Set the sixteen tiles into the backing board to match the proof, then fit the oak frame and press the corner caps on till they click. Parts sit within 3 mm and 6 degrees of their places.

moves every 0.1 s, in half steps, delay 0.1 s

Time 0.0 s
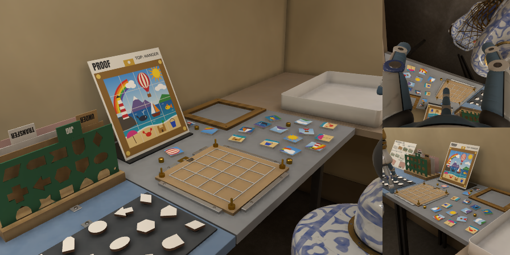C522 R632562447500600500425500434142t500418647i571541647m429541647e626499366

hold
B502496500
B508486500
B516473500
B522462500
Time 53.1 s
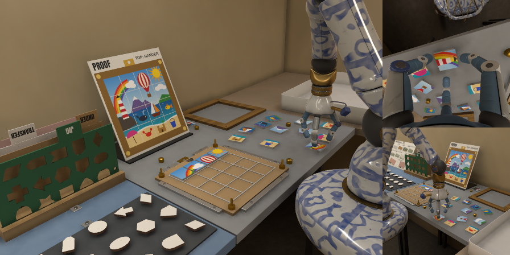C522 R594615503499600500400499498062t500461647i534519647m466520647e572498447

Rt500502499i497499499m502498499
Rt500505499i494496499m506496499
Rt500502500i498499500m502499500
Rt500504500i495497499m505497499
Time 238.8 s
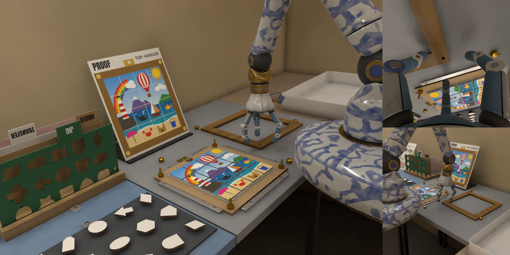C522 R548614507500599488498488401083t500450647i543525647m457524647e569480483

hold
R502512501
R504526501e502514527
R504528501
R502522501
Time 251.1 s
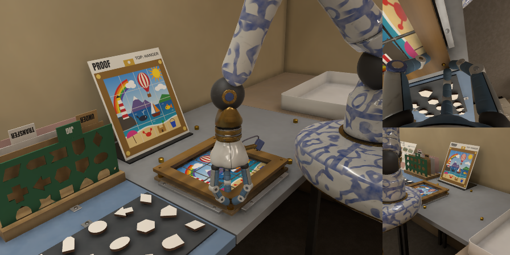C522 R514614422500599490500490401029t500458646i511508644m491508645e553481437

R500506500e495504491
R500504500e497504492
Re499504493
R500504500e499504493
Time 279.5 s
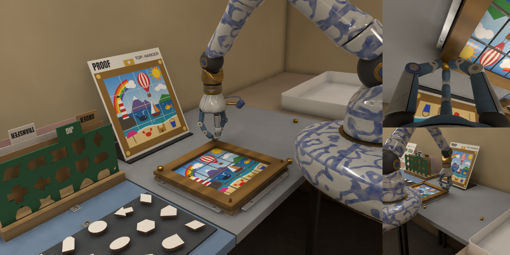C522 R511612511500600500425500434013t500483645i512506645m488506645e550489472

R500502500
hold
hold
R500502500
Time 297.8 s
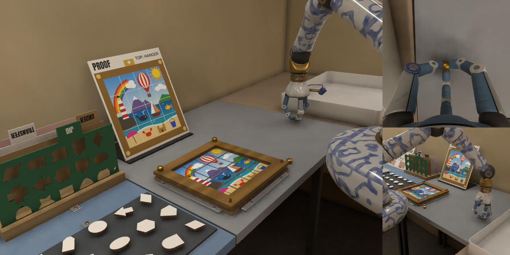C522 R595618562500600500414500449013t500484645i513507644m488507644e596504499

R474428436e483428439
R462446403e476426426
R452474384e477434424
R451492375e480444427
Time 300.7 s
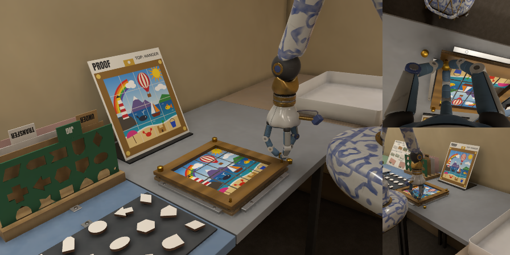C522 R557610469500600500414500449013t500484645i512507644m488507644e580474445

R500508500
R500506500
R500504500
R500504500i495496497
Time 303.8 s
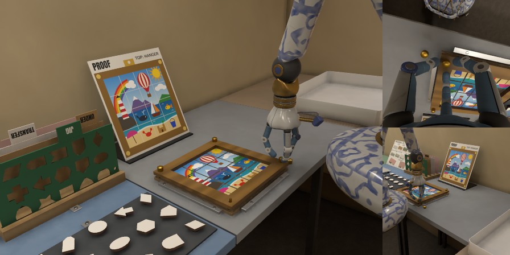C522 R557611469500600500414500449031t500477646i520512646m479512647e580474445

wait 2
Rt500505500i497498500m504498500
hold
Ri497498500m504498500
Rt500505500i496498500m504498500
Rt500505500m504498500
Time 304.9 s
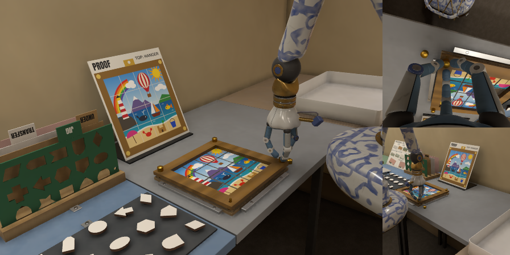C522 R557611469500600500414500449014t500486646i514508646m487508647e580474445

Rt500505500i496498500m505498500
Rt500499500i496497500m505498500
Ri496497500m501500499
Ri498499500m500500499
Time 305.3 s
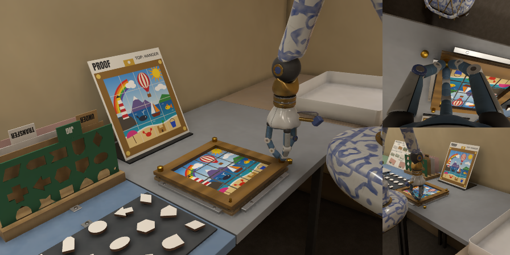C522 R557611469500600500414500450006t500490647i510506647m490506648e580474445

Rt500508497i493496496m509495495
R500504500
R500508500
R500512500
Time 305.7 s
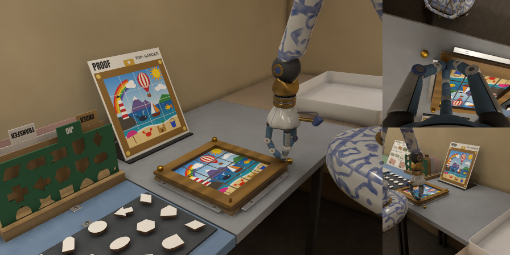C522 R557611469500600500414500449003t500491646i509505646m491505647e580474445

R500514500
R500514500
R500516500
R500512500
R500508500
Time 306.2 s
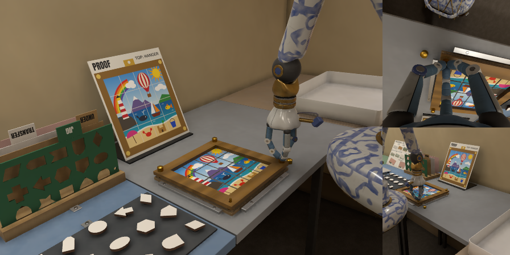C522 R557611469500600500414500449003t500491646i509505646m492505646e580474446

R500504500
R500500500
R500500500t500503499i497498498m504498498
R500500500t500499500i500500499m500500499
Ri501500500m499500500
Rt500498500i502501500m498501500
Rt500497500i503501500m497501500
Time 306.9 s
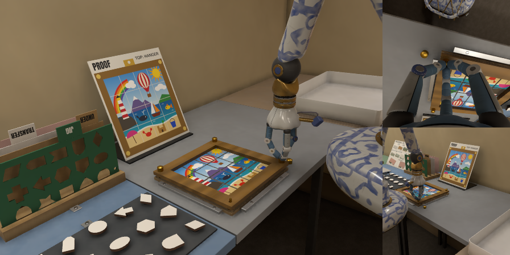C522 R557611469500600500414500449004t500491646i509505646m491505647e580474445

Rt500496500i503502500m497502500
Rt500489500i508504500m492505500
Rt500486500i508505501m492505500
Rt500491500m493504500
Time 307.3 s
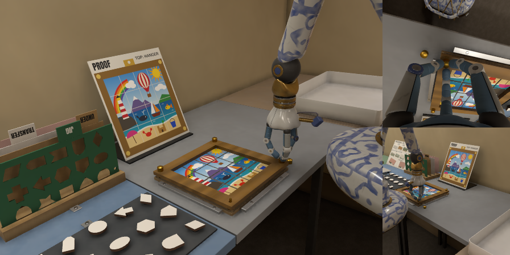C522 R557611469500600500414500449016t500484646i514508646m486508646e580474446

Rt500497500
hold
hold
R500502500
R500510500
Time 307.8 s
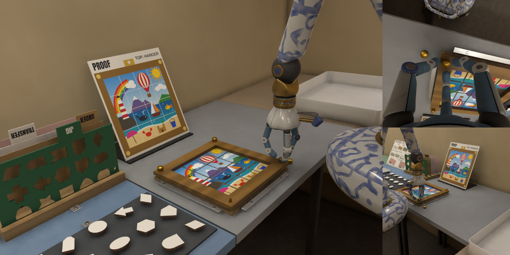C522 R557611469500600500414500449028t500478646i519511647m481511646e580474446

R500512500
R500510500
hold
R500502500
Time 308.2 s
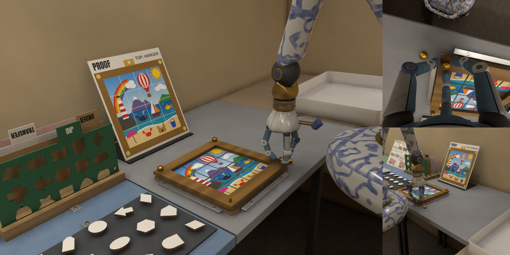C522 R557614469500600500414500450028t500478646i519511647m481511646e578475447

hold
Rt500504500i496497500m504498500
hold
Rt500504500i495497500m504498500
Rt500504501i495497500m504497500
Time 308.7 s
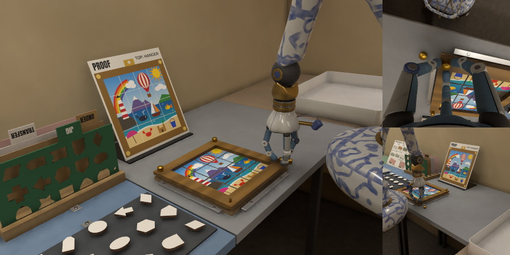C522 R557614469500600500414500449021t500481646i516509647m484510647e578476447

Rt500504500i495497500m504497500
Rt500504500i495497500m504497500
Rt500500499i499500500m505498500
Rt500505498i493496496m505497497
Rt500512494i484491490m514492491
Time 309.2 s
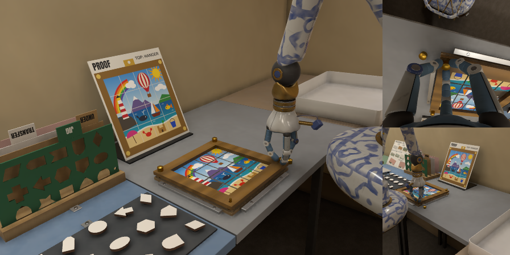C522 R557613469500600500414500449015t500484647i513507648m487507647e578476447

Rt500519490i476487483m521488484
Rt500520490i476486483m523487484
Rm522487484
Rt500513493i483489489m515491490
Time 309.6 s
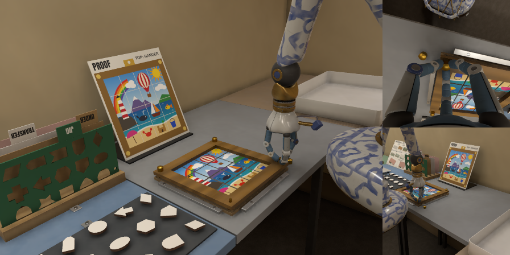C522 R557614469500600500414500449011t500485646i511507646m489507646e578476447

Ri484489490
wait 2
R502496501
R502492501
hold
R500494500t500515492i481487487m518489488
Rt500517491i479485485m520488486
Rt500519490i477484483m522487484
hold
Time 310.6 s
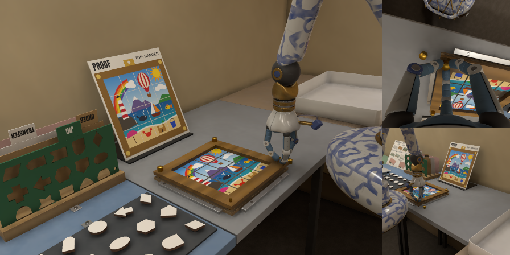C522 R557613469500600500414500450011t500485646i511507647m489507646e578475447

hold
R502492501
hold
R501492498
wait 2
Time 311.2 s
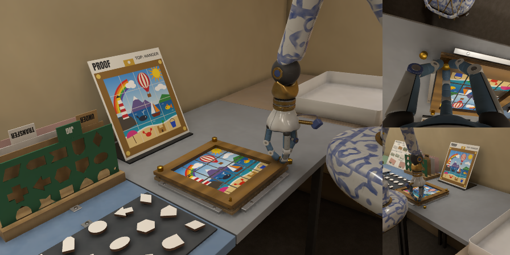C522 R557613469500600500414500450011t500485646i511507647m489507646e579475447

hold
R502500501
R502504501t500514493i483487488m517490489
Rt500505498i494495497m506496497
Rt500499500i501500500m499500500
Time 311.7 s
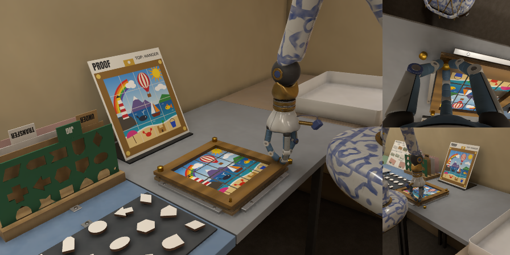C522 R557614469500600500414500450011t500485646i511507647m489507646e578476447

Rt500499500i501501500m499501500
Rt500498499i501501499m499501499
R500500500t500498499i501501499m499501499
Rt500495500i505502500m496502500
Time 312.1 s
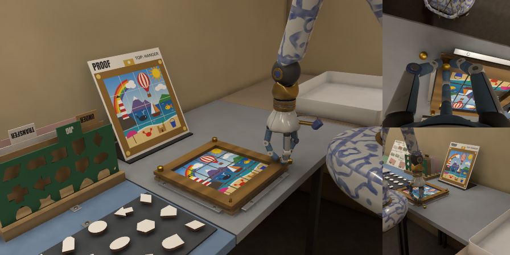C522 R557613469500600500414500449016t500483646i514508647m487508646e578475447

Rt500496500i505502500m495502500
Rt500498500
hold
Rt500498501i502501500m497502501
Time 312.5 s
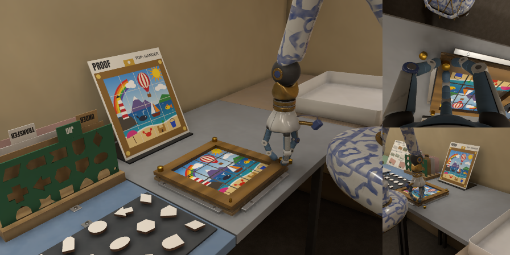C522 R557614469500600500414500449026t500479646i518510647m482510646e578476447

R500498500
Rt500497500i502501500
R500496500
R502490501i501501500
R508478507
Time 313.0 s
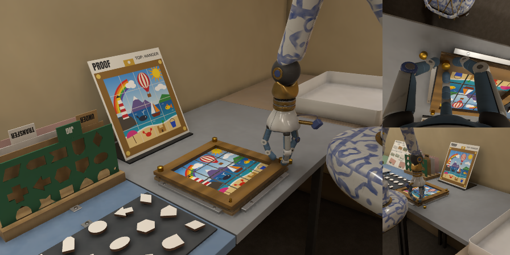C522 R557613469500600500414500449031t500476646i520512647m480511647e578475447

R516468519
R532482543
R543504560e513502538
R535522546e496514542
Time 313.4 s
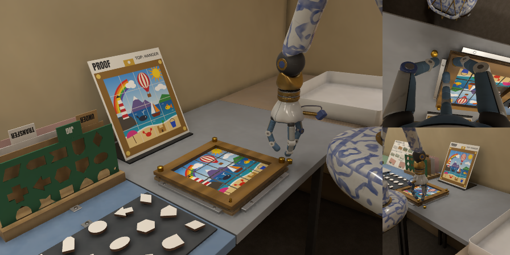C522 R562609475500600500414500449031t500476646i520512647m480512647e584472448

R517530522e486518535
R506528507e484516524
R501518503e488512513
R500510500
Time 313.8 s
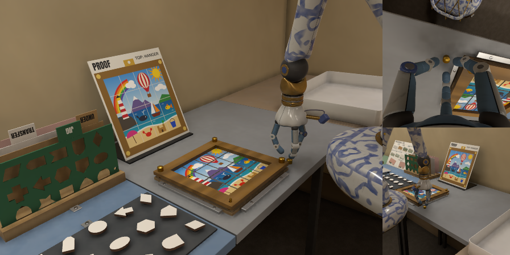C522 R566615480500600500414500450031t500476646i520512647m480512647e582476455

R500504500
hold
hold
R503512497
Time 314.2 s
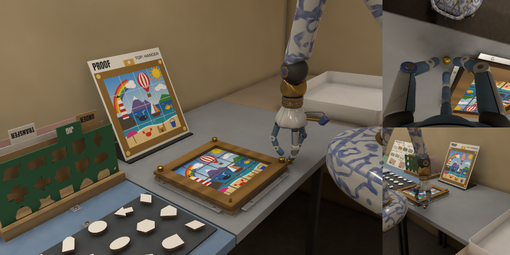C522 R566615480500600500414500449031t500476646i520512647m480512647e581477456

R503524497
R503526499
R501520498
R500512500
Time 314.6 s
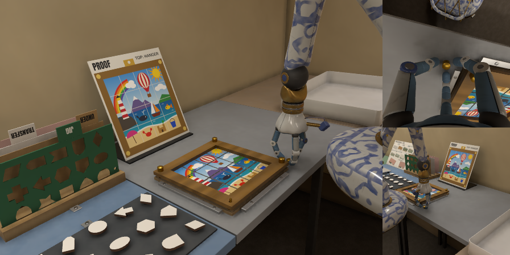C522 R566620480500600500414500450031t500476646i520512647m480512647e579479459

R500506500
Rm499501500
hold
hold
Rt500501500m500501500
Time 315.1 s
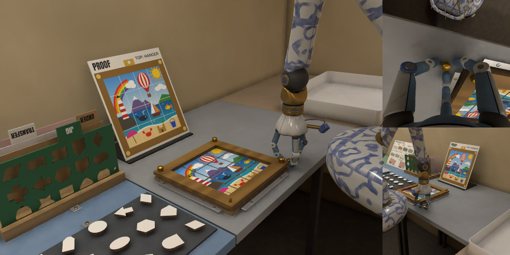C522 R566621480500600500414500449031t500476646i520512646m480511646e579480461

R500498500t500503499i496497498m504498498
Rt500506498i491495497m509495497
Rt500509496i488493494m512493494
Ri490494496m510494496
Rt500500502i502501503m498501503
Rt500497502i503502503m497502503
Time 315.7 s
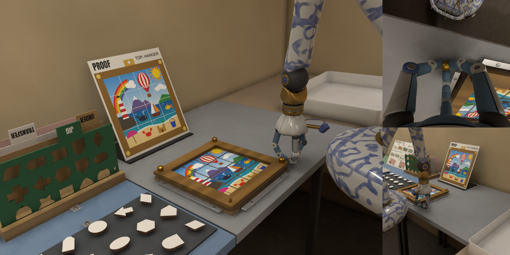C522 R566621480500600500414500449014t500483644i512507643m488507643e579480461

Rt500501500i498499499m502499499
Rt500508497i490494495m510494495
hold
hold
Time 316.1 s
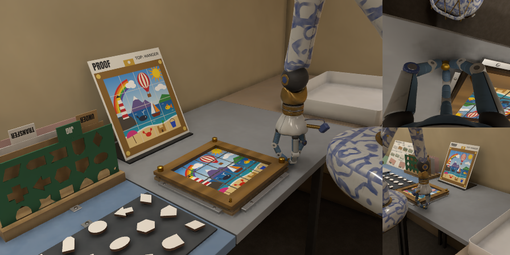C522 R566621480500600500414500449014t500482645i512507644m488507644e579480461

hold
hold
R500482500
R499462497
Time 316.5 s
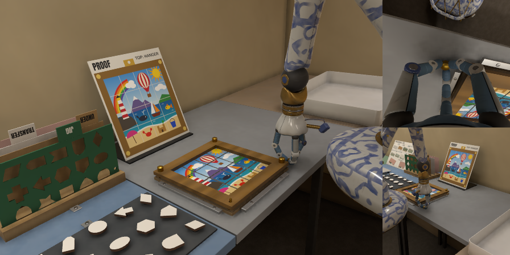C522 R566620480500600500414500450013t500483645i512507644m489507644e579480461

R484440481
R463428459
R440444435
R426470416
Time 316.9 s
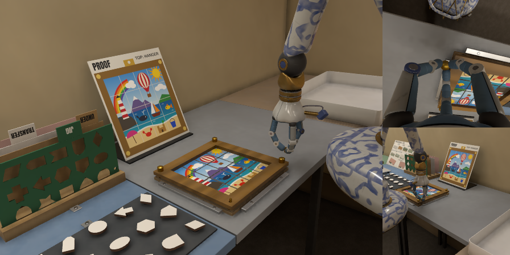C522 R561607474500600500414500450013t500483645i512507644m489507644e584473448

R416488408
R415496405e472510437
R417498406e469516438
R417500406
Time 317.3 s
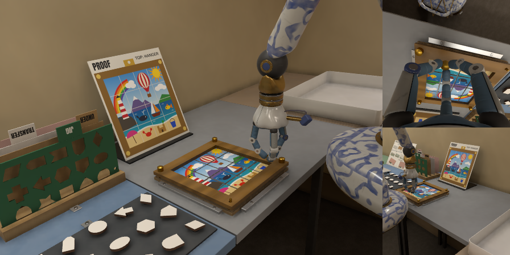C522 R543605454501600501414501450013t500483645i512507644m489507644e580473434

R417500406
R416500408
R424500416
R433500426
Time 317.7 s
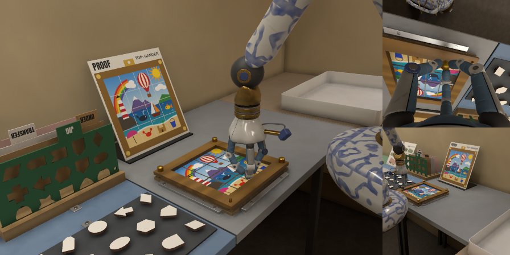C522 R525605434501600501414501450013t500483645i512507644m489507644e573477421

R450500443
R467500463e488514476
R480502479
R489502489499500502500
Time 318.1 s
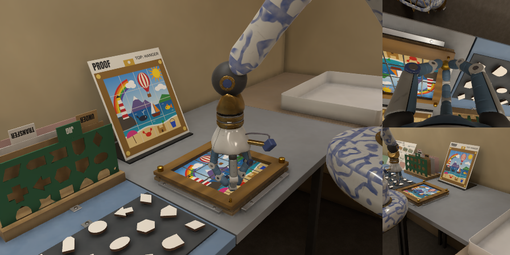C522 R515605424501600500414501449013t500483645i512507644m489507644e569482414

R495502496
R500502500499500502500
R501502503
R501502503
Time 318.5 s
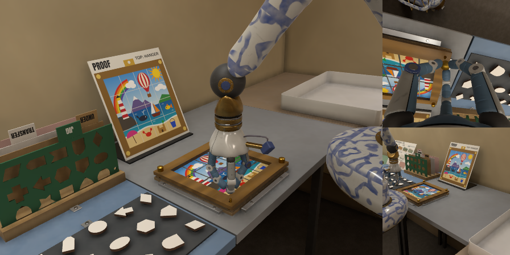C522 R514606423500600500414500450013t500483645i512507644m489507644e568483413

hold
hold
hold
R502512501
R502522501
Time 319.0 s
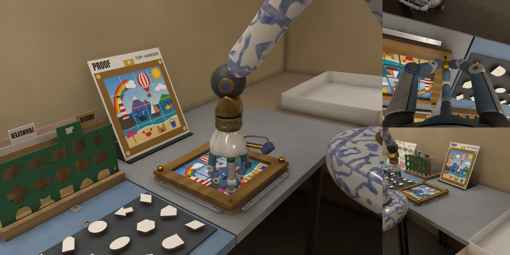C522 R514606423500600500414500450013t500483645i512507644m489507644e568483413

R499522502
R500516500
R502512501
R502508501
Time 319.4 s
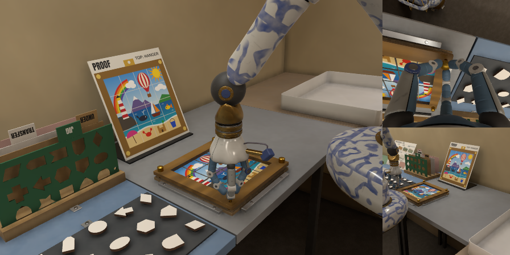C522 R514610423500600500414500450013t500483645i512507644m489507644e565485414

R500508500
R500508500
hold
R500502500
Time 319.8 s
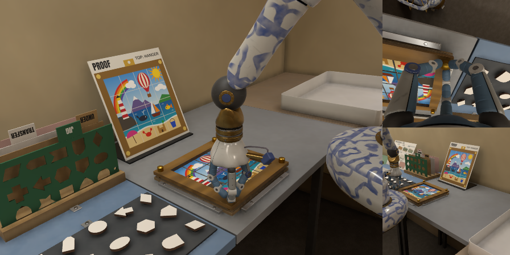C522 R514612423500600500414500450013t500483645i512507644m489507644e564486414

hold
hold
hold
R500502500
R500506500
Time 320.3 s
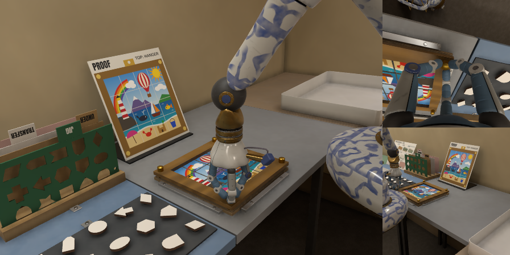C522 R514613423500600500414500450013t500483645i512507644m489507644e564486414

R500506500
R500506500
hold
hold
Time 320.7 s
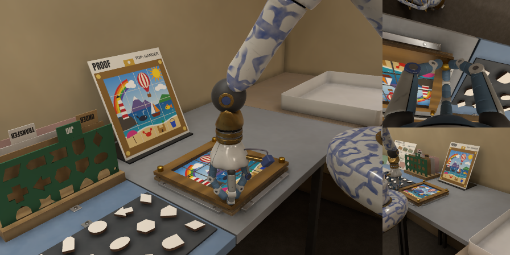C522 R514614423500600500414500450013t500483645i512507644m489507644e564487414

hold
R502500501t500504498i497497498m503498498
R502496501t500499500i499500500m501500500
Ri501500500m499500500
R500498500t500498500i501501500m499501500
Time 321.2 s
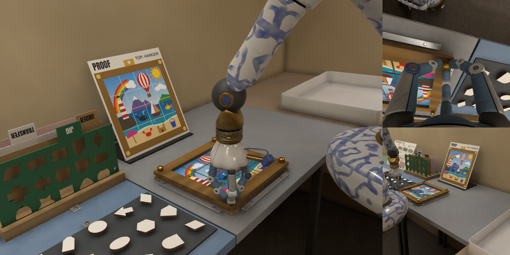C522 R514613423500600500414500450014t500483645i512507645m488507644e564487414

Rt500498500i502501500m498501500
Rt500497500i502501500m497501500
Ri502501500
Ri504502501m496502501
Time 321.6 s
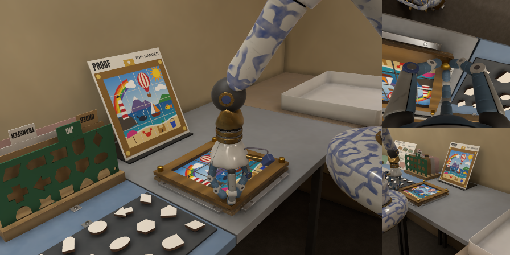C522 R514613423500600500414500450019t500480645i514508645m486508645e564487414

Rt500498501i505503501m495503501
R500498500
R500494500t500498501i504502501m496502501
R500488500
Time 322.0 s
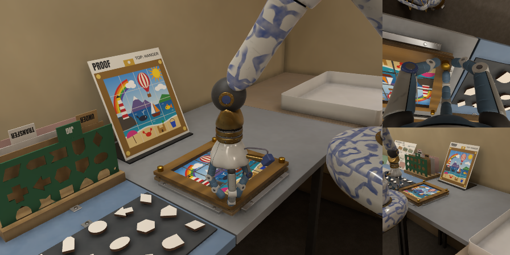C522 R514613423500600500414500450027t500478646i518511646m482510646e564487414

R500488500
R500492500
R499496502
hold
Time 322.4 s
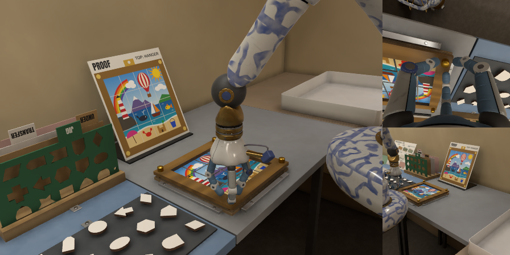C522 R514611423500600500414500450031t500477646i520512646m480511646e565485414

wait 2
Rt500505500i496498500m503498500
hold
Rm504498500
Rt500505500i496498500m504498500
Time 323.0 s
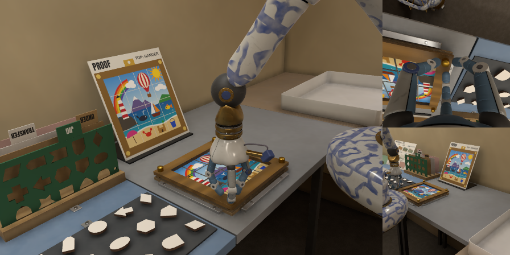C522 R514611423500600500414500450026t500480646i518510646m481510646e565485414

Rt500504500i496498500
Rt500505500i496498500m504498500
Rt500505500i496498500m504498500
Rt500505500i496498500
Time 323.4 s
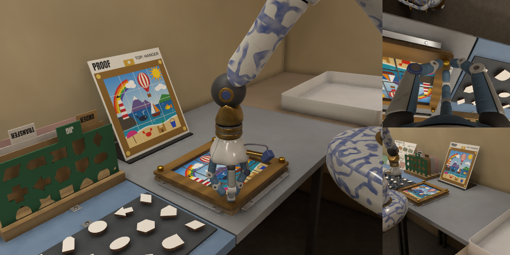C522 R514611423500600500414500450016t500485646i514508646m485508646e565485414

Rt500505500i496498500m504498500
Rt500499500i496497500m504498500
Rt500499500i496497500m504498500
Ri496497500m504498500
